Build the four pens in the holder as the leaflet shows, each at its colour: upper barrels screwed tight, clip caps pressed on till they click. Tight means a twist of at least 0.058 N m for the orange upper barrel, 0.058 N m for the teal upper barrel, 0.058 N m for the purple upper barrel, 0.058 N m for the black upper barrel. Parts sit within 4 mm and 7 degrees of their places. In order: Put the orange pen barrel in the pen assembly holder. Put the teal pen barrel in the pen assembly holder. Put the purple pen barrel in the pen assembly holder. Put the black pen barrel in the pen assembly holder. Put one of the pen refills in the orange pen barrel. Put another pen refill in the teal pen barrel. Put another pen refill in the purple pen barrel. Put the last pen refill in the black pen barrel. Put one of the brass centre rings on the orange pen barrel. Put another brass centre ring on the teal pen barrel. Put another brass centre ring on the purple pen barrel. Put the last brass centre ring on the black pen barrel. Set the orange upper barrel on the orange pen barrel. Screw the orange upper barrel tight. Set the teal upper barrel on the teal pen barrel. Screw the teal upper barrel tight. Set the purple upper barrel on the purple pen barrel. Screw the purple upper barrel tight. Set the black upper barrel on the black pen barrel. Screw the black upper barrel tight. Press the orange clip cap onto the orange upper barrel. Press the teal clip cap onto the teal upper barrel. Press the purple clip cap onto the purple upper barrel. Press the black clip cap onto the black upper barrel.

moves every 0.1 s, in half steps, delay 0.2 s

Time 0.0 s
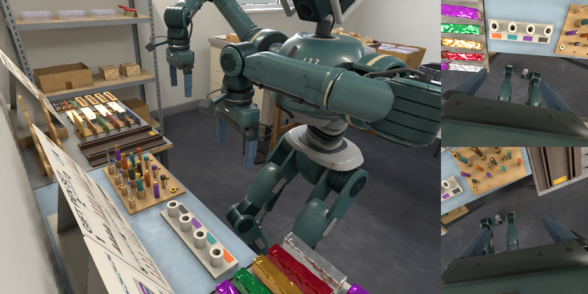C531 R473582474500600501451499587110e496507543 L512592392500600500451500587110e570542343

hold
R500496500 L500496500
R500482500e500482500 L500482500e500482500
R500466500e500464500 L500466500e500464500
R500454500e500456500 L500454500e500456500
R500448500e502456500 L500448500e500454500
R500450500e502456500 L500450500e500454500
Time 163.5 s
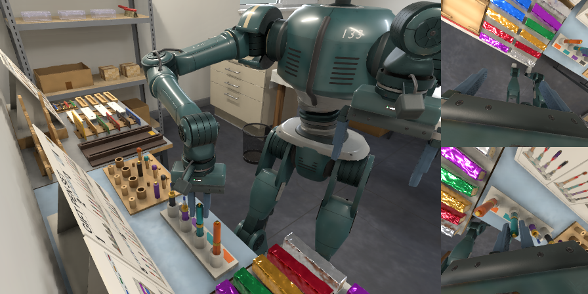C531 R493620372500600500400500507018e464555440 L567571348500600500420500560110e641524334

hold
hold
hold
R500500500500546500500
R500500500500594500500
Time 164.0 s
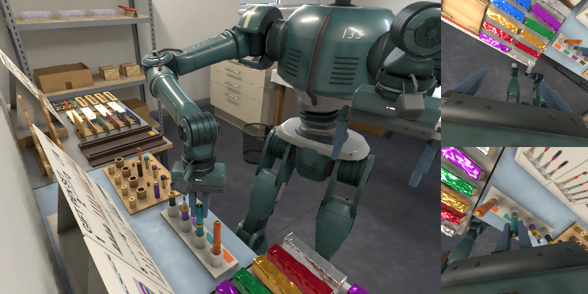C531 R493620372500600500400500508015e464555440 L567571348500600500420500560110e641524334

R500500500498610500500
R500500500498610500500
R500500500498610500500
R500500500498610500500
R500500500498610500500
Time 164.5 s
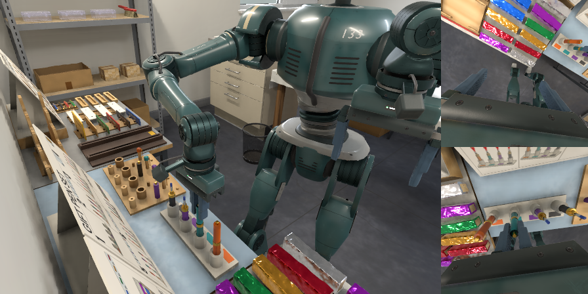C531 R493620372499600500450500587015e464558441 L567571348500600500420500560110e641524334

R500500500498610500500
R498500498500610500500
R498500498500612500500
R500500500498612500500
R500500500498610500500
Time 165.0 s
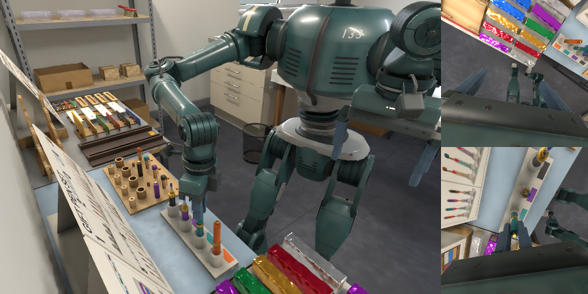C531 R493620372500600501550500587015e465562441 L567571348500600500420500560110e641524334

R500500500498610500500
R500500498498612500500
R500500498498612500500
R500500500500610500500
R500500500500610500500e510524504
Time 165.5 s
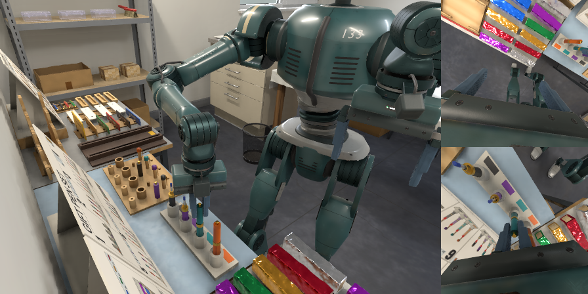C531 R493620372500600500600500500015e466566442 L567570348500600500420500560110e641524334

R500500500500612500500
R500500500498610500500
R500500500500612500500
R500500500500610500500
R500500500500610500500
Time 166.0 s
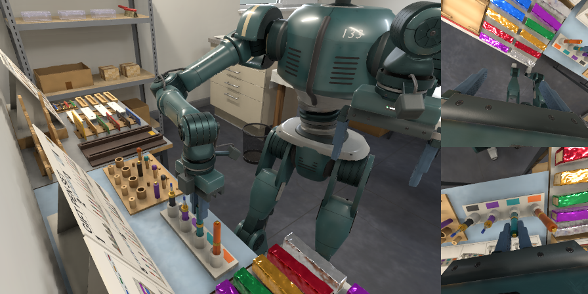C531 R493620372500600500550500413015e469572443 L567571348500600500420500560110e641524334

R500500500500610500500
R500500500500610500500
R500500500500610500500
R500500500500604500514
R500500500500566500505
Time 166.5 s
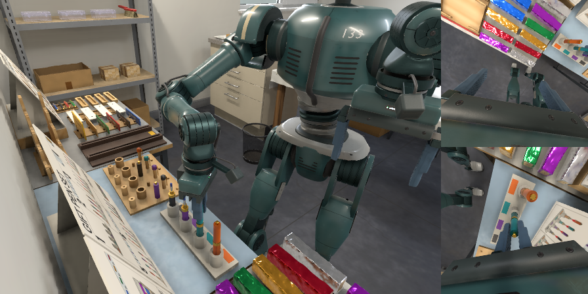C531 R493620372500600500451500413015e472578443 L567571348500600500420500560110e641524334

hold
hold
R500502500500492500500
R500500500500454500500
R500500500500412500500
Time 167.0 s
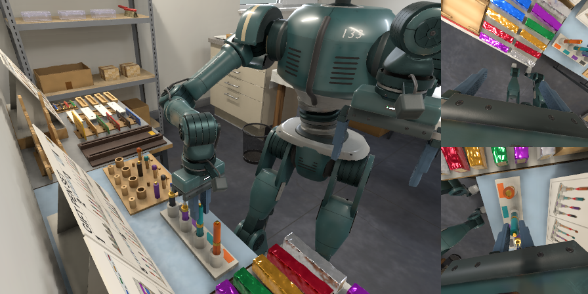C531 R493620372500600500429500430020e473579443 L567571348500600500420500560110e641524334

R500500500500392500500
R500500500500388500500
R500498500500388500500
R500500500500390500500
R500500500500388502500
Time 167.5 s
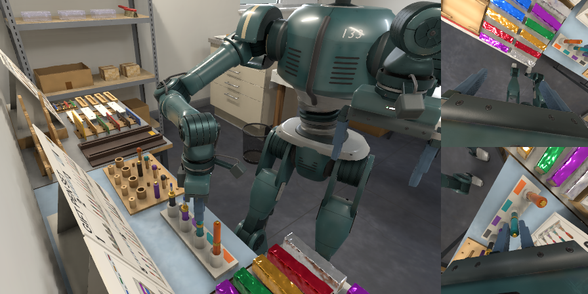C531 R493620372500600500516500401020e469573443 L567571348500600500420500560110e641524334

R498500500500390502500
R500500500500390500500
R500500500502390500500
R500498500502390500500
R500500500500390500500
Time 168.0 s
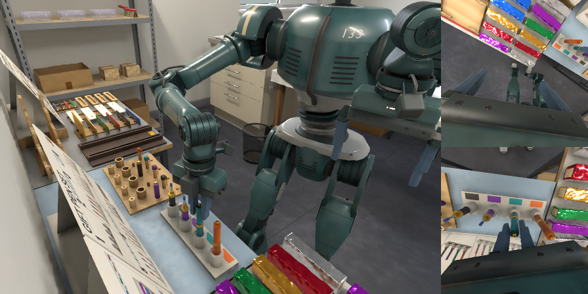C531 R493620372499600500593500465020e467568442 L567571348500600500420500560110e641524334

R500500500500390500500
R500500500500390500500
R500500500500390500500
R500500500500388500500
R500498500500388500500
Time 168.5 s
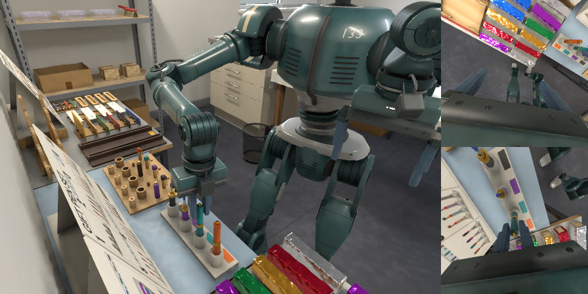C531 R493620372500600500578500563020e465563442 L567571348500600500420500560110e641524334

R500500500500388500500
R498500500502390502500
R500500500502390502500
R502500500500390500500
R500500500500390500500
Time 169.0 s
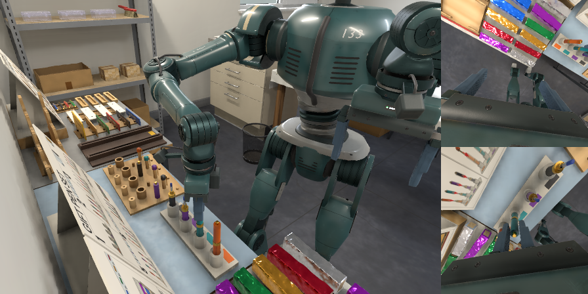C531 R493620372499600500483500599020e464559441 L567571348500600500420500560110e641524334

R498500500502390500500
R500500500502392500500
R500500500500390500500
R500500500500398500500
R500500500500436500500
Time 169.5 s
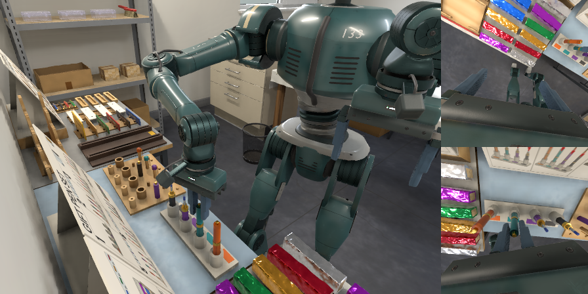C531 R493620372500600500406500535020e463556441 L567571348500600500420500560110e641524334

R500500500500476500500
hold
R500500500500500502488
hold
hold
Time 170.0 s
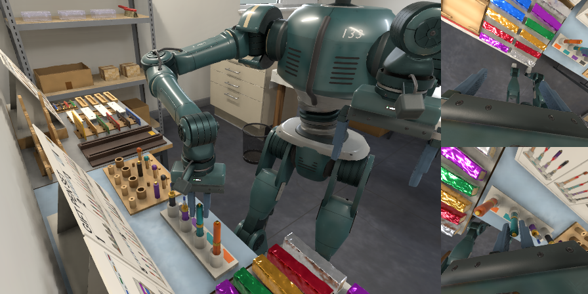C531 R493620372499600499400500507018e463555440 L567571348500600500420500560110e641524334

hold
hold
hold
R500500500500548498500
R500500500500594498500
R500500500500608500500
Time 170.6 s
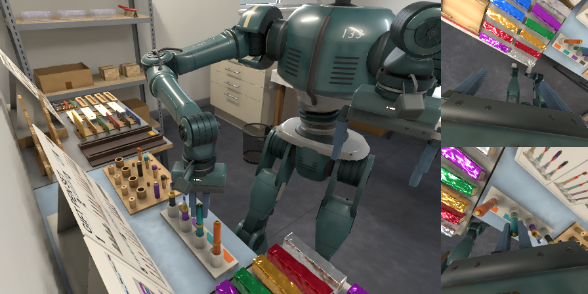C531 R493620372500600500402500522015e463555440 L567571348500600500420500560110e641524334

R500500500498610500500
R500500500498610500500
R500498500498612500500
R500498498498612500500
R500500498498610500500
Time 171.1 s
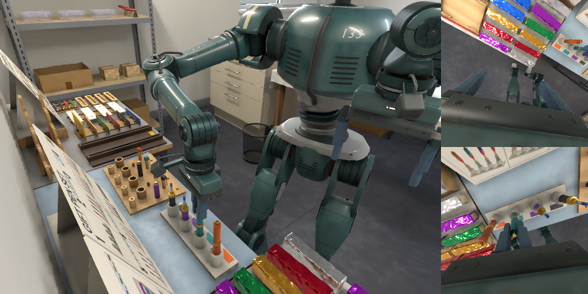C531 R493620372499600500469500595015e464558441 L567571348500600500420500560110e641524334

R500500500498610500500
R498500500498610500500
R498500500498612500500e505522505
R500500498498610500500
R500500498498610500500
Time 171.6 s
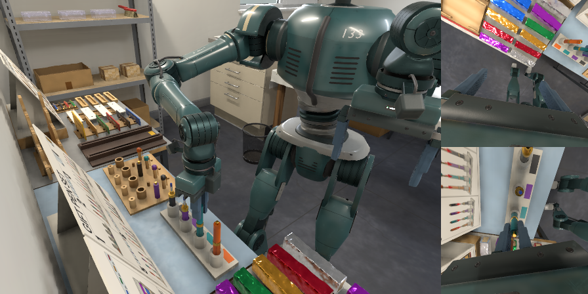C531 R493620372500600500567500574015e465563442 L567570348500600500420500560110e641524334

R500500498498612500500
R500500500498612500500
R500500500498612500500
R500500500500610500500
R500500500500610500500
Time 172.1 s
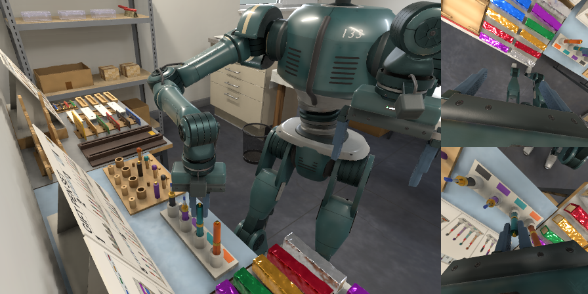C531 R493620372500600500598500479015e467567442 L567571348500600500420500560110e641524334

R500500500498610500500
R500500500498610500500
R500500500500612500500
R500500500500610500500
R500500500500610500500
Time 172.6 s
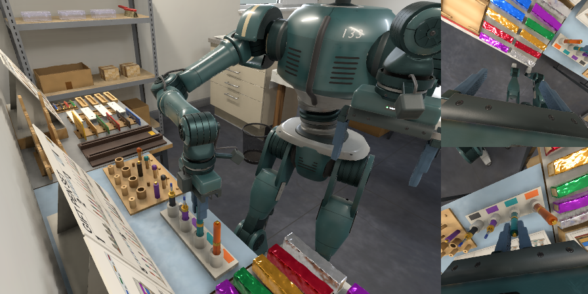C531 R493620372500600500531500405015e469573443 L567571348500600500420500560110e641524334

R500500500500610500500
R500502500500610500500
R500502500500604500514
R500500500500566500505
hold
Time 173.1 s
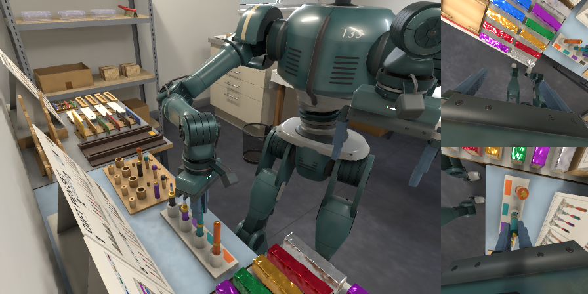C531 R493620372499600500435499424017e473578443 L567571348500600500420500560110e641524334

hold
R500500500500492500500
R500500500500454500500
R498500500500412500500
R500500500500392500500
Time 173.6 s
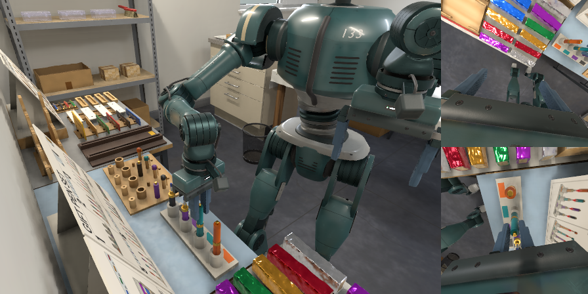C531 R493620372499600500438499421020e472578443 L567571348500600500420500560110e641524334

R500500500500388500500
R500500500500390500500
R500500500500390500500
R500500500500388500500
R500500500500390502500
